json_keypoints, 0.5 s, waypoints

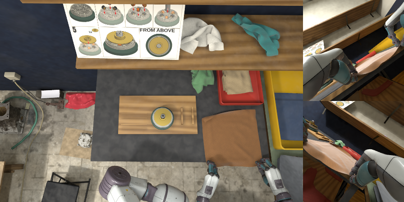R 535 -193 15, 49 17 -86, 81 28 52, 0, tips 21 46 154, 30 65 156, 6 68 155. L 482 62 14, 75 -5 -65, -65 4 -76, 0, tips 22 -47 154, 30 -65 156, 6 -64 156. Base. Camera 458 383 1209, 25 5 -97, 19 -98 0
{"right": {"points": [476.8, -212.7, 117.4, 527.4, -195.4, 9.5, 543.5, -189.8, 19.8], "thumb": [21.0, 46.5, 153.7], "index": [29.7, 65.1, 155.5], "middle": [5.9, 68.3, 155.0]}, "left": {"points": [391.5, 67.6, 92.6, 475.4, 62.0, 6.5, 488.5, 61.1, 21.6], "thumb": [21.7, -46.6, 154.5], "index": [30.0, -64.8, 155.5], "middle": [5.8, -64.1, 155.5]}, "base": [0.0, 0.0, 0.000]}

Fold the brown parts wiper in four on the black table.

{"right": {"points": [475.7, -213.4, 134.9, 525.3, -195.7, 26.6, 541.6, -190.1, 36.8], "thumb": [23.2, 69.3, 146.5], "index": [29.0, 48.8, 149.4], "middle": [5.9, 59.7, 151.6]}, "left": {"points": [390.8, 67.7, 112.5, 474.0, 61.6, 25.7, 487.2, 60.8, 40.7], "thumb": [23.9, -73.1, 145.2], "index": [29.1, -46.6, 148.5], "middle": [6.7, -54.7, 151.1]}, "base": [0.1, 0.0, 0.000]}
